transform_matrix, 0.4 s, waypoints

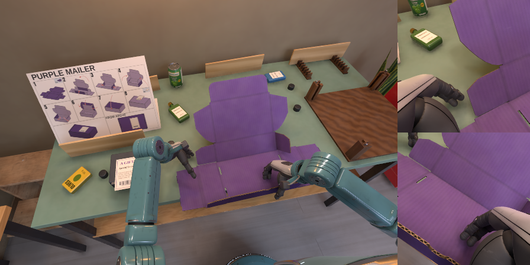R 371 -42 829, -25 20 -95, 97 1 -25, 66, tips 15 6 124, 21 88 125, 4 87 125. L 498 215 844, -35 -49 -80, -92 3 38, 96, tips 16 11 123, 21 -105 125, 4 -105 125. Base. Camera 143 228 1517, 59 -8 -81, -18 -98 -4
right matrix: 0.042 0.967 -0.250 0.371 0.979 0.010 0.204 -0.042 0.200 -0.253 -0.947 0.829; gripper: 0.066; thumb: 0.015 0.006 0.124; index: 0.021 0.088 0.125; middle: 0.004 0.087 0.125
left matrix: 0.163 -0.924 -0.346 0.498 -0.874 0.028 -0.486 0.215 0.459 0.382 -0.803 0.844; gripper: 0.096; thumb: 0.016 0.011 0.123; index: 0.021 -0.105 0.125; middle: 0.004 -0.105 0.125
base: 0.000 0.000 0.000

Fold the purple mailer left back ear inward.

right matrix: 0.044 0.961 -0.274 0.370 0.979 0.013 0.205 -0.043 0.201 -0.278 -0.939 0.820; gripper: 0.079; thumb: 0.015 0.006 0.125; index: 0.021 0.087 0.125; middle: 0.003 0.113 0.124
left matrix: 0.198 -0.922 -0.332 0.475 -0.863 -0.004 -0.505 0.172 0.464 0.387 -0.797 0.862; thumb: 0.016 0.012 0.123; middle: 0.005 -0.106 0.126
